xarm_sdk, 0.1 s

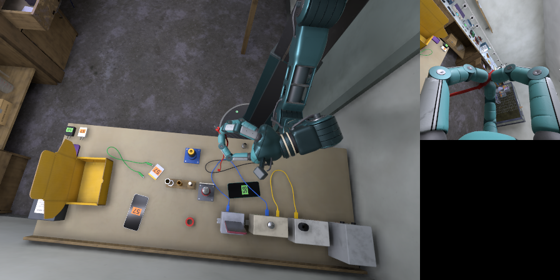R 527 -13 576, 31 -95 -5, -80 -29 53, 9, tips 0 -13 136, 10 6 136, -12 7 136. Base. Camera 688 71 1072, -24 -17 -95, -61 80 1
arm.set_servo_cartesian([526.7, -12.6, 575.9, 95.8, -58.0, 13.1])
arm.set_gripper_position(51)
arm.move_thumb(0.0, -12.5, 136.1)
arm.move_index(9.9, 5.7, 135.7)
arm.move_middle(-12.4, 7.2, 135.8)
base.move(0.0, 0.0, 0.0)

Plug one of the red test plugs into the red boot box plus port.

arm.set_servo_cartesian([524.8, 1.0, 576.9, 95.8, -58.0, 14.4])
arm.set_gripper_position(0)
arm.move_thumb(0.0, -7.6, 133.0)
arm.move_index(10.0, 5.2, 136.2)
arm.move_middle(-6.4, 1.2, 129.8)
base.move(-0.3, 0.0, 0.0)
